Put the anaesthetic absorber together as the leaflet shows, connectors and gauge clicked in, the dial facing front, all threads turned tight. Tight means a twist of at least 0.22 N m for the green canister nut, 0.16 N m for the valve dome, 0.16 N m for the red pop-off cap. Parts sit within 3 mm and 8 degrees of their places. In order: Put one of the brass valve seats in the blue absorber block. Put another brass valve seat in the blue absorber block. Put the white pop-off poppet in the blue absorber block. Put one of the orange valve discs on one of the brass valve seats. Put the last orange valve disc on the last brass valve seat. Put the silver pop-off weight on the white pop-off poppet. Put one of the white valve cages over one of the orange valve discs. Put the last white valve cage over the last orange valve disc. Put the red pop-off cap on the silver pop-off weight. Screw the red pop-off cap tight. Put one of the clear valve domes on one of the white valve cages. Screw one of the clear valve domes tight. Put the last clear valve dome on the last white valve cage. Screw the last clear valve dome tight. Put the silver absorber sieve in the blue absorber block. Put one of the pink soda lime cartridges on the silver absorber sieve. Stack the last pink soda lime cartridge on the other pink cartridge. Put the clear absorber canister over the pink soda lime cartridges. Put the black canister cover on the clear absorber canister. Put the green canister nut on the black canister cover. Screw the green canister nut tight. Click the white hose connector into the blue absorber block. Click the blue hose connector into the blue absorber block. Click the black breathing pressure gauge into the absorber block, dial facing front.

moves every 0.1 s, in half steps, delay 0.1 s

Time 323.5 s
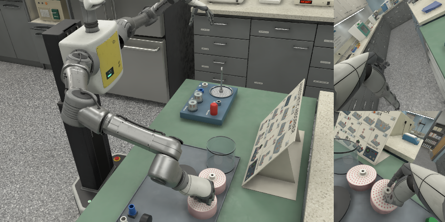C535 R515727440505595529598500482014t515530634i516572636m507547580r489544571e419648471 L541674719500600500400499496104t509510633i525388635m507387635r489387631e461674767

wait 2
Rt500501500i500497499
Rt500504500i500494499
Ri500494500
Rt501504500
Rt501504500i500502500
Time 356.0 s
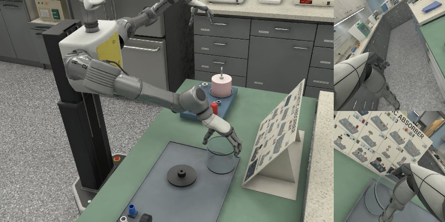C535 R540717494500600500589500454104t508482628i525617633m506616634r489615631e439628483 L541674719499600500400499496104t509510633i525388635m507387635r489387631e461674767

Rt499490497m500495501r500495500
Rt499496499i500497501m500499500
Rt500509502i500495502m500499500
Rt500516505i500492503m500498500r500498500
Rt500517505i500491503m500496501r500497501
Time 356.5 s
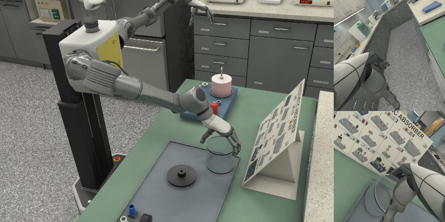C535 R540717494499600500589500454104t508480628i525613634m506612635r489609631e439628483 L541674719499600500400499496104t509510633i525388635m507387635r489387631e461674767

Rt499511503
Rt499512503i500489503m500494501r500498500
Rt499511502
R499484498t499510502i499487503r500498500
R497454499t499511502i499488503r500497500
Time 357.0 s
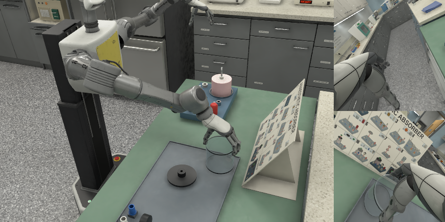C535 R540717495499600500589501454104t509487631i526612635m506610636r489608631e439628483 L541674719499600500400499496104t509510633i525388635m507387635r489387631e461674767

R497422499t499510502e486458508
R496400500t499511502e481446512
R496390502t499511502r500497501e482446514
R498390501t499511502r500496501e483448516
R500390500t499510502e484452518
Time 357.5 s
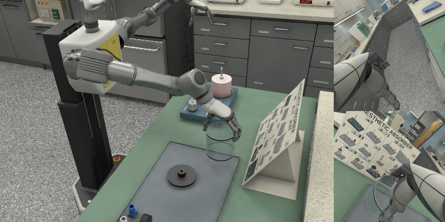C535 R540694495500600500589500454104t508487631i525612635m506610636r489608631e433614486 L541674719500600500400500496104t509510633i525388635m507387635r489387631e461674767

R500388500t499510502r500497500e486456519
R499392509t499510502e492458521
R501400528t499511502i498489503e499460524
R505426557500496500500t499511501e512466528
R510462585500492500500t499510501i498488503m501494500r501496501e526476530
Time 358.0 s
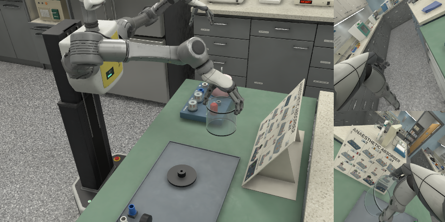C535 R541666499500600501589500454104t508487631i525613635m506610636r489608631e431603491 L541674719499600500400499496104t509510633i525388635m507387635r489387631e461674767

R513488601500490500500t498510501e536482533
R512496606500490500500t498509501e538484534
R511498606500488500500t498509502r500497501e541486535
R510498605502488499500t498510502e542488537
R510498605502488499500t498510502r500498500e543490540
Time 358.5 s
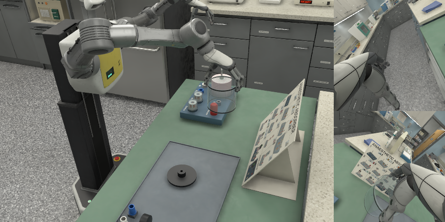C535 R545663527500600500593500463104t508486631i525611635m506610635r489607632e440598500 L541674719499600500400499496104t509510633i525388635m507387635r489387631e461674767

R510498605502488499500t498511502e545490544
R511498606502488499500t498510502e545490548
R511498606502488499500t498510501e546492552
R510498605503486501500t498510501r501497501e544494553
R510496605502486499500t498510501
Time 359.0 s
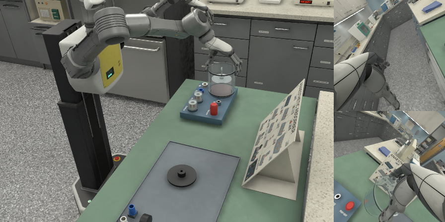C535 R549664557500600501597501474104t508487631i525612635m506610635r489607631e452595514 L541674719499600500400499496104t509510633i525388635m507387635r489387631e461674767

R512496604500488500500t498509501
R510496605502488499500t498509502m500494501r500498500
R510498605502488499500t498509502e541500565
R512498604502488499500t498509502e540500572
R511496606502488499500t498510501m500495500r501498500e540506572
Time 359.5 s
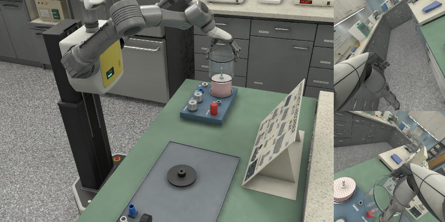C535 R553663586499600502599501486104t508486631i525611635m506610636r489607632e463595531 L541674719499600500400499496104t509510633i525388635m507387635r489387631e461674767

R510498605502488499500t498510501e539510570
R511500602501488497500t498510501e538514573
R511506602501490497500t498509501r500497501e535518576
R508526584502492499500t498508501e533524566
R502554556t498508501
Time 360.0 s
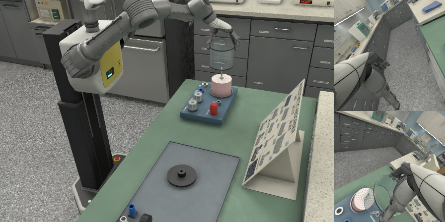C535 R557665615499600502600501496104t508487631i525612635m506610635r489608632e472598550 L541674719499600500400499496104t509510633i525388635m507387635r489387631e461674767

R499570524t498508501r501498500
R498568505t498508501
R497558497t498508501
R497544497t498508501r500497500
R496526500t498508501e509514507
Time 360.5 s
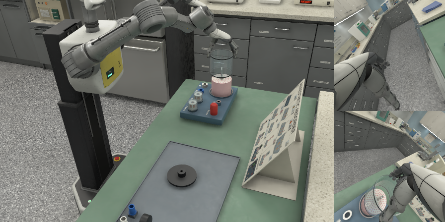C535 R558682621499600503600501498104t508487631i525612635m506610635r489608631e478606552 L541674719499600500400499496104t509510633i525388635m507387635r489387631e461674767

R496510500t498508501
Rt498508501r501497501
R497496497t498508501r501496501
Rt498509501
Rt498509501r501498500
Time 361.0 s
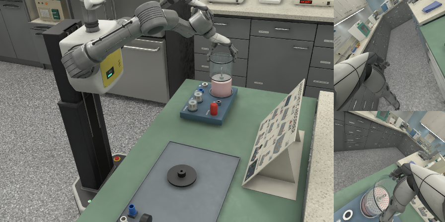C535 R558685621499600503600501498104t508487631i525611635m506610635r489607632e478606552 L541674719499600500400499496104t509510633i525388635m507387635r489387631e461674767

Rt498508502
R495496498t498508501
Rt498509502i498488503r500497501
Rt498510502
Rt498509502
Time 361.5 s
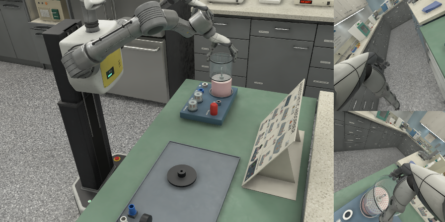C535 R558685621499600503600501498104t508486631i525611635m506609635r489607632e478606552 L541674719499600500400499496104t509510633i525388635m507387635r489387631e461674767

Rt498510501r501499500
R497498499t498510501
R500500496t498509501
R504502494t498508502i499488503
R504504494t498508502r500498500
R500506496t498509502
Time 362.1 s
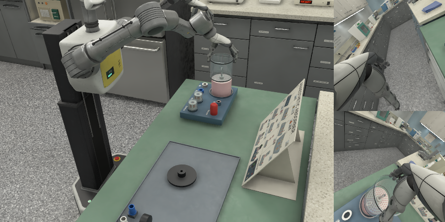C535 R559686620499600503600501498104t508486631i525611635m506610635r489607632e478607552 L541674719499600500400499496104t509510633i525388635m507387635r489387631e461674767

R497508497t498510502
R497508499t498510501r501498500
R497508499t498510501
R497510497t498509501r501497501
R495510498t498509502
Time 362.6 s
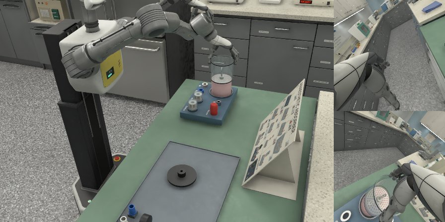C535 R559688620499600503600501498104t508487631i525611635m506610635r489607631e479609552 L541674719499600500400499496104t509510633i525388635m507387635r489387631e461674767

R496508500t498509502
R496508500497500499500t498509502r500498500
R497508499t498510502r500499500
R496506500t498510502
R496506500499500498500t498510501r500498500
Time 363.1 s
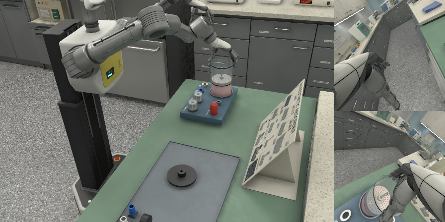C535 R559692620499600501600501498104t508486631i525611635m506610635r489607632e480610552 L541674719499600500400499496104t509510633i525388635m507387635r489387631e461674767

R496508500t498510501
R496508500t498509501
R496508500498500501500t498508502i498488503r501497501e504504514
R496510502t498508502
R496508502499500498500t498509502i498487503
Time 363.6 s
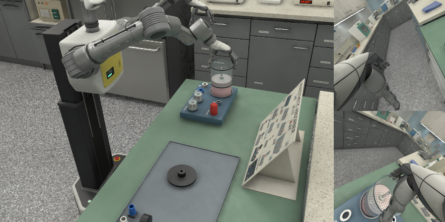C535 R559695620500600500600500498104t508486631i525611635m506609635r489607632e481611554 L541674719499600500400499496104t509510633i525388635m507387635r489387631e461674767

R497508499499500498500t499510502i498489503r500499500
R497508497t499510501
R495510498t499510501
R496510500t499509501i498487503r501498500
R497508499t498509502
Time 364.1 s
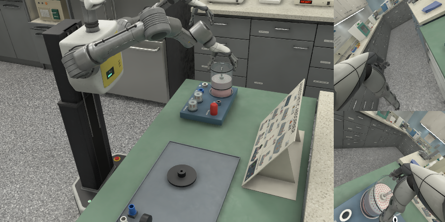C535 R558698620500600500600500498104t508487631i525612635m506610635r489607632e482613554 L541674719499600500400499496104t509510633i525388635m507387635r489387631e461674767

R497506499t498509502
R497508499t498509502r500497500
R497508499t499510502
R497508497t499510501
R497508497t499510501
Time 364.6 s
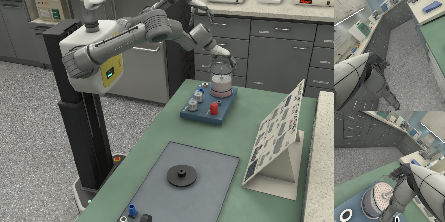C535 R559701621500600500600500498104t508486631i525610635m506610635r489607631e483615554 L541674719499600500400499496104t509510633i525388635m507387635r489387631e461674767

R497508499t498509502
R497508499t498508502m500494501r501496501
R496510500t498509502
R496510500t499510501i499490502m500496500
R497508499t499510501r501498500
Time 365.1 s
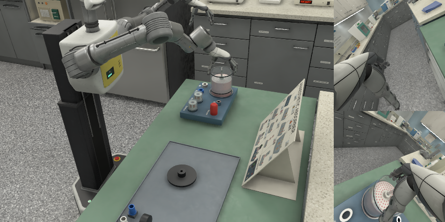C535 R559704621500600500600500498104t508486631i525610635m506609636r489607632e484617554 L541674719499600500400499496104t509510633i525388635m507387635r489387631e461674767

R497508497t498510501m500495500e502504510
R497508497t498509502e502502510
R496506500t498508502m500494501e505510507
R497508499t498509502r500496501
R497510499t498509502
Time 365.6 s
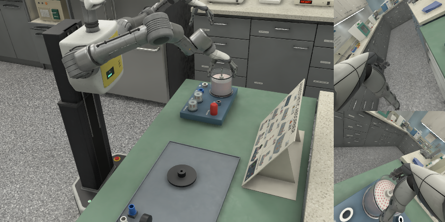C535 R558707620500600500600500498104t508486631i525609635m506610635r489607631e484619555 L541674719499600500400499496104t509510633i525388635m507387635r489387631e462674767

R497506499t498510501
Rt498510501r501497500
Rt498509501
Rt498508501
Rt498508501i499491502
Rt499503500i500496501m500497500r500498500
R497498499499498498500t500499500i500500501m500501500r500501500
Ri500501500
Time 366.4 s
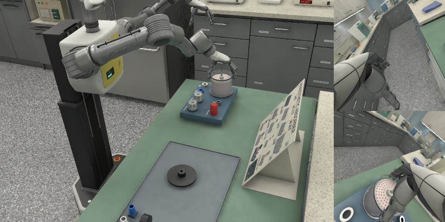C535 R559708620500600500600500498104t508486630i525610635m506610636r489608631e484619555 L541674719499600500400499496104t509510633i525388635m507387635r489387631e462674767

R497498499500500500500t500500499m500501500r500501500
Rt500500499i500499500m500501500r500501500
Rt500499498i500501500m500502499r500502500
Rt499495497i500506497m500507496r500507499
Rt499494498i499510495m500508496r500510497
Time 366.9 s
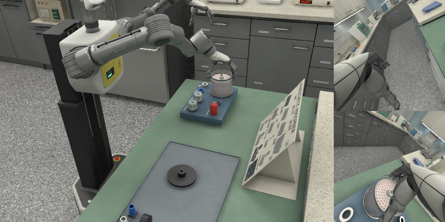C535 R559709621500600499600500498104t508484629i525614634m506613635r489610631e484619555 L541674719499600500400499496104t509510633i525388635m507387635r489387631e462674767

R495488498t499496499i499511494r500510496
R495476498t500499500i500512492
R497464499t500502501i501507495
R497458499t500503501i501500499m500501499r500501499
R497470499i500495502
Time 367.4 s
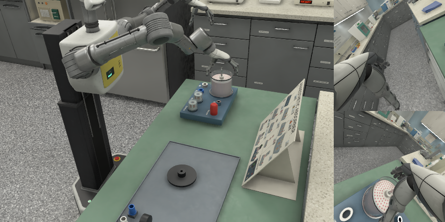C535 R559703621500600499600500498104t508480628i525625628m506620631r489621627e483616554 L541674719499600500400499496104t509510633i525388635m507387635r489387631e462674767

R497488499
R497496499500502500500
hold
hold
Ri499499501m500497501
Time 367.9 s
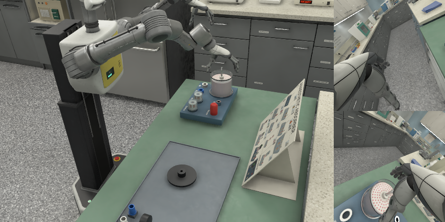C535 R558701621500600499600500497104t508482628i525621630m506621631r489621627e482615554 L541674719499600500400499496104t509510633i525388635m507387635r489387631e462674767

Rt500502502i497497502m499477500r499488503
Rt501506504i494494503m499447486r498455497
Rt501507504i493493503m500437462r499428469
Rt501507503m501453453r501438445
Rt500504502m501479469r502469451
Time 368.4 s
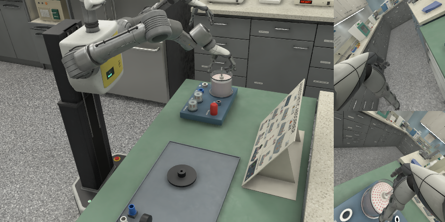C535 R559701620500600499600500497080t509489632i517614633m505555599r488549599e482615554 L541674719499600500400499496104t509510633i525388635m507387635r489387631e462674767

Rt500501501m501493485
Rm500499496r501500492
Rm501499496
Rm501499496
R498496494t501504501i500493502
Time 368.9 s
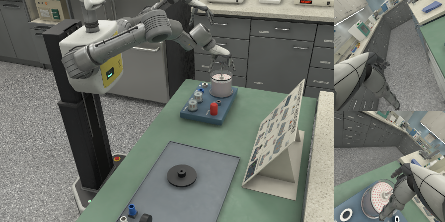C535 R558700621500600499600500497075t509490633i517613634m507548582r489544572e482615554 L541674719499600500400499496104t509510633i525388635m507387635r489387631e462674767

R491484478500496500500t501507501i500489502e492486486
R480470458500494500500t502510501i500487501e482472462
R470468430500492500500t502510500i500489500m499500500e475474432
R463480407500488500500t502510500i500490500e468480409
R458490396500486500500t502510500i500490500e460486402
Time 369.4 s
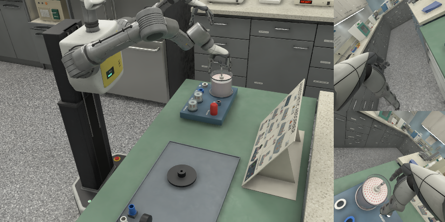C535 R553695607501600499600499504052t511503634i517596636m506547580r489544572e476609539 L541674719500600499400499496104t509510633i525388635m507387635r489387631e461674767

R458494396501486502500t502510500i500489500e457490403
R459496398501486502500t502511500i500489500e451494406
R457498399500486500500t502510500i500489500e446498410
R456500397500486500500t502510500i500495500e442500414
R458498396501486502500t501508500i499495500
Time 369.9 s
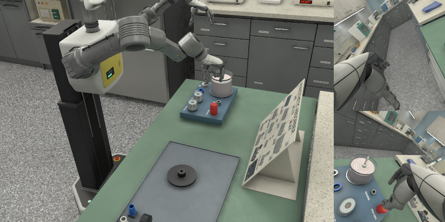C535 R542694579502600500598498517029t513519634i517580636m506547580r489544572e461607513 L541674719499600499400499496104t509510633i525388635m507387635r489387631e461674767

R457500394499486503500t499497500
R456500397499486503500t499501500i500491499m500500498r500500498
R456498397501486502500t500499500i500498500m501500500r500500499e428494444
R459498398501488502500t501505500m500500501e428490454
R459498398500488500500i500499500m500500501e429490461
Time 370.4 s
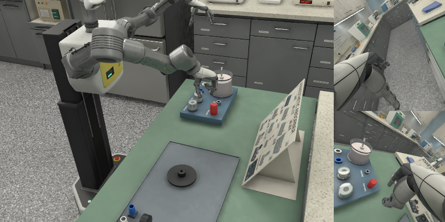C535 R530694551501600500595499530024t514521634i516576636m507547580r489544571e440607494 L541674719499600499400499496104t509510633i525388635m507387635r489387631e461674767

R459500398500486500500t501508499i501493499m500500498r500500499e428502459
R459498398498486501500t500502500i500501500m500500501r500500501e429516456
R457500399499486503500m500500501e430522458
R457498399499486503500
R459498398499488503500
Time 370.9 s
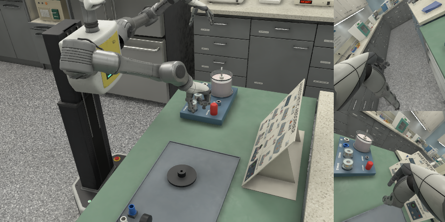C535 R519694523501600500590499543020t514525634i517576636m507547580r489543571e419611482 L541674719499600500400499496104t509510633i525388635m507387635r489387631e461674767

R459500398498488501500
R457502399498486501500
R457510399499486503500e458532479
R459518400501486502500e469530483
R462532405501486502500e478532485
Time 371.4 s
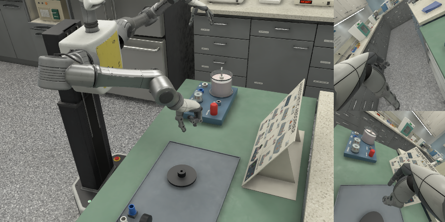C535 R507697495501600500584499554021t514525634i517577636m507547580r489544571e404620475 L541674719500600500400500496104t509510633i525388635m507387635r489387631e461674767

R465546413499486503500e493532488
R471560427499486503500e504532490
R477570447498488501500e516532491
R486570467498490501500
R490564482500492500500
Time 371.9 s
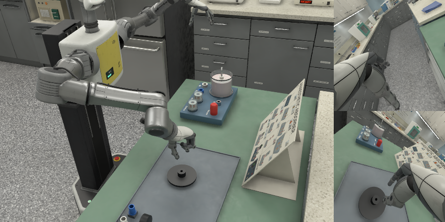C535 R500714478500600500577499564021t514525634i517577636m507547580r489544571e404629472 L541674719499600500400499496104t509510633i525388635m507387635r489387631e461674767

R494550492500494500500
R497538497498496501500
R497520499
hold
hold
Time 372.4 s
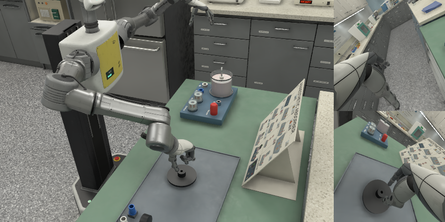C535 R500723477500600500575500566021t514525634i517577636m507547580r489544571e407633472 L541674719499600500400499496104t509510633i525388635m507387635r489387631e461674767

hold
hold
hold
R501500502
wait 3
R495516504
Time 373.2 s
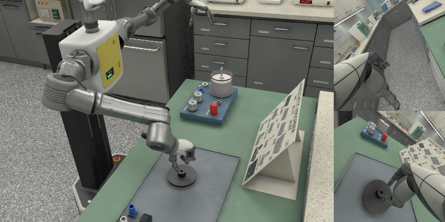C535 R500723477500600500575500566021t514525634i517577636m507547580r489544571e407633472 L541674719499600500400499496104t509510633i525388635m507387635r489387631e461674767

R492532508500498500500
R494536507e517512499
R495534504e517510499
R496526502e513512499
R496518502e511508500
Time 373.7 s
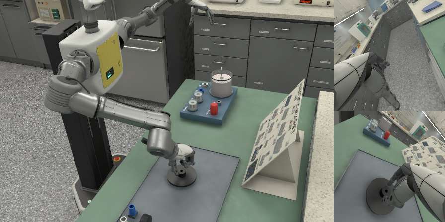C535 R499731478500600500574500567021t514525634i517577636m507547580r489544571e410636471 L541674719499600500400499496104t509510633i525388635m507387635r489387631e461674767

R496510502
hold
hold
hold
Rt501504500i500496500
Rt501505500i500494500
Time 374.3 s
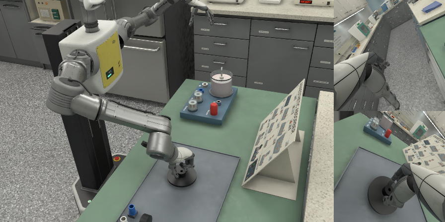C535 R499733478500600500575500567020t514526634i517576636m507547580r489544571e410636471 L541674719499600500400499496104t509510633i525388635m507387635r489387631e461674767

Rt501505500
Rt501504500i500494500
Rt500503499i500496499
Rt501509498i501490497m500500497r500500498
Rt501515496i502484495r500500497
Rt501517495i502483495m500500496r500500497
R498482501t501517495i502483495m500500497r500500497
R498452501t501517495m500500497r500500497
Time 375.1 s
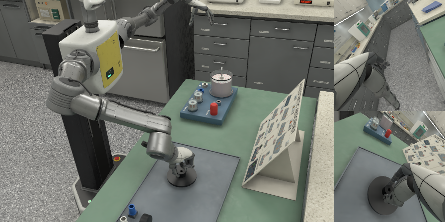C535 R499733478500600500575500567013t515530634i516571635m507547577r489544569e410635471 L541674719499600500400499496104t509510633i525388635m507387635r489387631e461674767

R498422501t501517495i503483495m500500497r500500497
R498400501t501517496m500500497r500500497
R500392504t501517496m500500497r500501497e477464508
R502390510t501517496m500500497r500501497e482464510
R508394518t501517495m500500497r500501497e489468509
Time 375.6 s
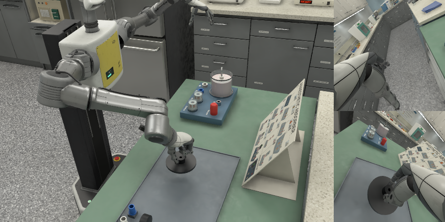C535 R499710479500600500575500567013t515530634i517571635m507547572r489544564e402626473 L541674719500600500400500496104t509510633i525388635m507387635r489387631e461674767

R512398532t501517495m500500497e496470510
R519406549t501517495m500501497r500501498e505470511
R524418566t501517495e515472511
R529434579t501517495r500502499e527472512
R533452588t501517495e537474515
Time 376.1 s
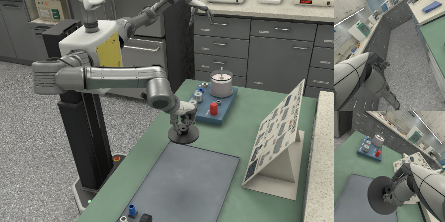C535 R505685491500600500575500566013t515531634i517571635m507548568r489546560e403618476 L541674719499600500400499496104t509510633i525388635m507387635r489387631e461674767

R536468594t501517495e544476516
R537480597t501517495e549476518
R538490599t501517495e555476522
R538494599t501517495e561476526
R536498600t500517495e563476530
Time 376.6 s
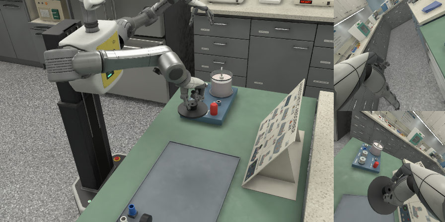C535 R516679518499600500575501567013t515531634i517571635m507548568r489547560e417611481 L541674719499600500400499496104t509510633i525388635m507387635r489387631e461674767

R536498600t500517495e565474535
R538498599t500517495e567474541
R538498599t500517495e570474546
R538498599t500517495e570476551
R536498600t500517495e569476555
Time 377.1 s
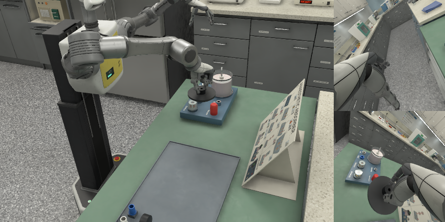C535 R527679545499600499575501567013t515531634i517571635m507548568r489547560e435604493 L541674719499600500400499496104t509510633i525388635m507387635r489387631e461674767

R538498599t500517495e570478562
R538498599t500517495e568480567
R537498597t500517495e565484570
R537496597t500517495e563488575
R537498597t500517495e562492578
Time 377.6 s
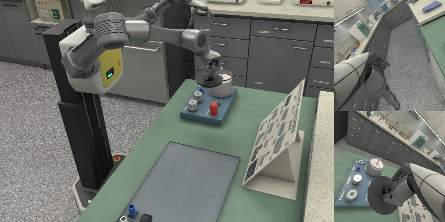C535 R539679573499600499575501567013t515531634i517571635m507548568r489547560e453598512 L541674719499600500400499496104t509510633i525388635m507387635r489387631e461674767

R539498596t500517495e558496580
R539498596t500517495e557502582
R537500597t500517495e555510583
R536502595t500517495e552514580
R535504587t500517495e546518576
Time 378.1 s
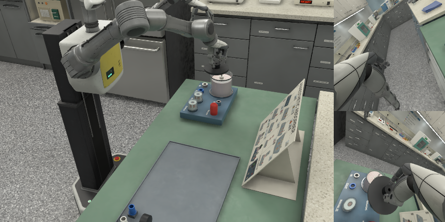C535 R550679600499600499575501567013t515531634i517571635m507548568r489547560e467598534 L541674719499600500400499496104t509510633i525388635m507387635r489387631e461674767

R530508576t500517495e541522570
R525510563t500517495e534524559
R519514544t500517495e526522545
R510522524t500517495e520520531
R504518509502500499500t500517495e512514517
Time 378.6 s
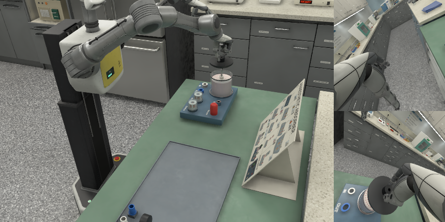C535 R557683618499600499575501567013t515531634i517571635m507548568r489547560e475603548 L541674719499600500400499496104t509510633i525388635m507387635r489387631e461674767

R499506503t500517495e508508508
Rt500517495
Rt500517495
R497498497t500517495
Rt500517495
Rt500517495
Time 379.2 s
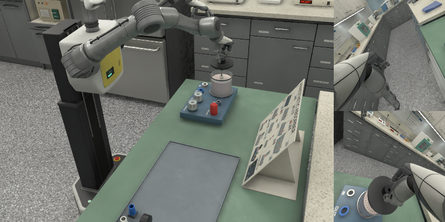C535 R558685619499600500575500567013t515531634i517571635m507548568r489547560e476603549 L541674719499600500400499496104t509510633i525388635m507387635r489387631e461674767

R494498496t500517495
Rt500517495
Rt500517495
Rt500517495
Rt500517495
Rt500517495
R498500496t500517495
